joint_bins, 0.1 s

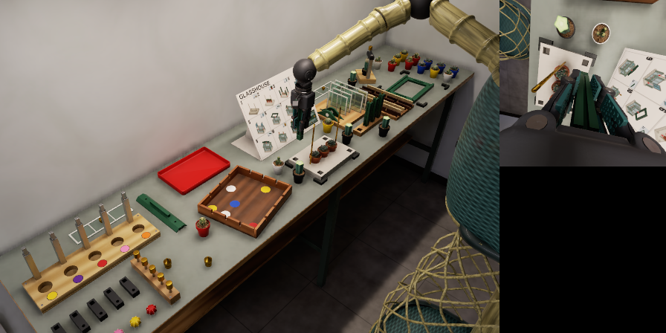R joints 108 18 57 91 -72 -64 -25, 778 20 201, -1 -1 -100, 100 -2 -1, 19. Torso joints 807. Base. Camera -73 1218 1134, 54 -57 -62, -73 -69 0

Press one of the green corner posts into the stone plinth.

124 126 127 126 125 131 129 0 129 128 128 128
